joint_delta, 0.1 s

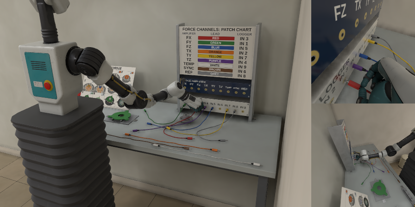R joints 37 13 46 -27 -56 101, 627 -463 52, 46 3 -89, 5 -100 -1, 0, tips 17 37 107, 19 53 109, 7 45 64, -10 42 58, -22 42 52. Torso joints 439. Base. Camera -925 -928 736, 84 40 -36, 42 -91 -5

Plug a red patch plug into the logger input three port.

R494501513502503505501t500505497i501494496m500500500r500500500l500500500 B500500500
